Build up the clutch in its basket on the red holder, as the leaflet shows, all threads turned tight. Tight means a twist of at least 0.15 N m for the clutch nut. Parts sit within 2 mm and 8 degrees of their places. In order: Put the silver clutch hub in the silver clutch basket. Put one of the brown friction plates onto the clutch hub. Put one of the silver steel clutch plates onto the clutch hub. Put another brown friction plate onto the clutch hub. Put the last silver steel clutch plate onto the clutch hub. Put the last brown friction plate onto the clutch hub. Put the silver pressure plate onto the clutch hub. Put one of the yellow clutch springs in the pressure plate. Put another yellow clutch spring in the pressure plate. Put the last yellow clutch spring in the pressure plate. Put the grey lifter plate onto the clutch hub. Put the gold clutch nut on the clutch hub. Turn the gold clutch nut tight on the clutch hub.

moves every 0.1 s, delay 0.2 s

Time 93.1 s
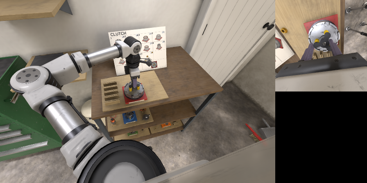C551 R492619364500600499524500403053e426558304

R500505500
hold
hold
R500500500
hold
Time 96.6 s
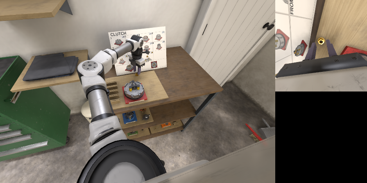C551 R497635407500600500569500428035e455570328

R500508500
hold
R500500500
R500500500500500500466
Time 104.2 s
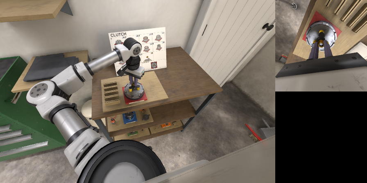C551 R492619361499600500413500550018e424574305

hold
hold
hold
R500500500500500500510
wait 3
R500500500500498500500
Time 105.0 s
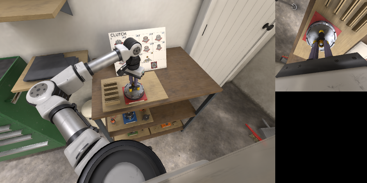C551 R492619361500600500414500550018e424574305

R500500500500480500500
R500501501500457500500
R500500501500443500500
R500500500500439500500
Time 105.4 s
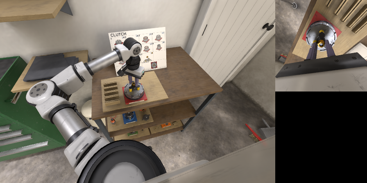C551 R492619361499600500409500541028e424573304

R500500500500439500500
R500500500500439500500e500499500
R500500500500439500500
R500500500501439500500
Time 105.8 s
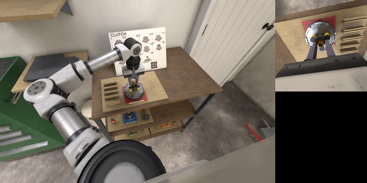C551 R492619361499600500409499459028e424571304

R500500500501439500500
R500500500500439500500
R500500500500439500500
R500500500500439500500
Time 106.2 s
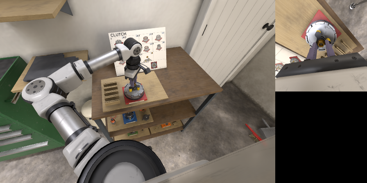C551 R492619361499600500473500404028e424569304

R500500500501439500500
R500500500501439500500e500495499
R500500500501439500500
R500500500500439500500
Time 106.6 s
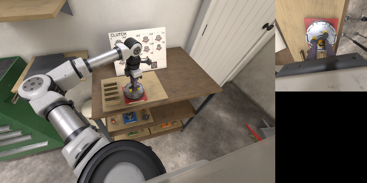C551 R492619361499600500556500417028e424566304

R500500500500440500500
R500500500501440500500
R500499500501439500500e499495498
R500499500501439500500
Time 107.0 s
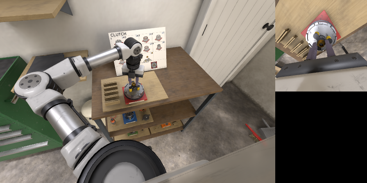C551 R492619361499600499599501490028e425563304

R500500500500439500500
R500500500500439500500
R500500500501439500500
R500500500501441500472
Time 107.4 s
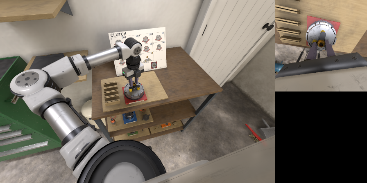C551 R492619361499600500572501569028e425560303

R500500500500459500500
R500500500500482500500
R500500500500496500500
hold
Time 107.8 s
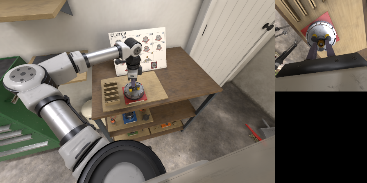C551 R492619361499600500503500600028e425555302

hold
hold
hold
R500500500500523500500
R500500500500545500500
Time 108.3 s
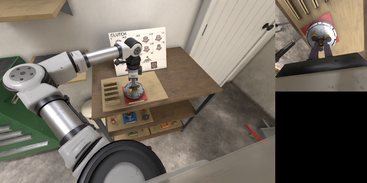C551 R492619361499600500499500600018e425555302

R500500500499555500500e497513501
R500500500499556500500
R500500500499557500500
R500500500499556500500
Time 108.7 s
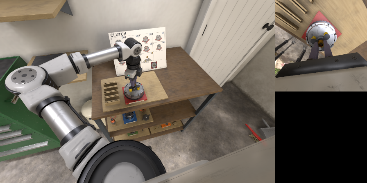C551 R492619361499600500548500588018e425558303

R500500500499556500500
R500500500499556500500
R500500499499557500500
R500500499499557500500e499510501
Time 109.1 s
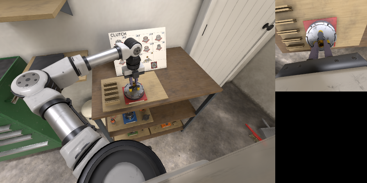C551 R492619361499600500596501526018e424562303

R500500499499556500500
R500500499499556501500
R499500500499556501500
R499500500499557500500
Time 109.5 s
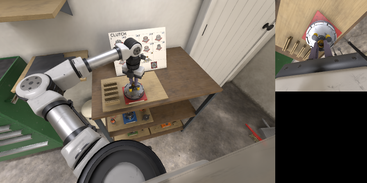C551 R492619361499600500586501448018e424565303

R499500500499557500500
R499500500500556500500
R499500500499556500500e500508501
R499500500499556501500
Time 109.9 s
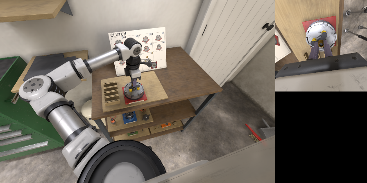C551 R492619361499600500521500402018e424568304

R499500500500556500500
R499500500500556500500
R499500500499557501500
R499500500499557501500
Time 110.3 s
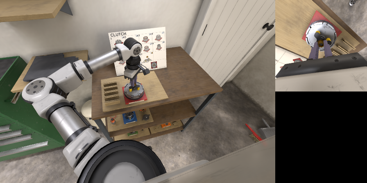C551 R492619361500600500445500417018e424570304

R500500500500556501500
R500500500500556501500e500507501
R500501500499556500500
R500501500499553500500
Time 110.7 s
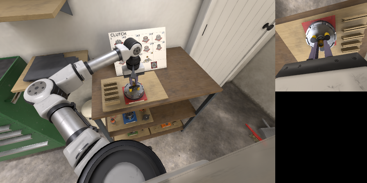C551 R492619361499600500402499483018e424571304

R500500500500534501500
R500500500500514501500
hold
hold
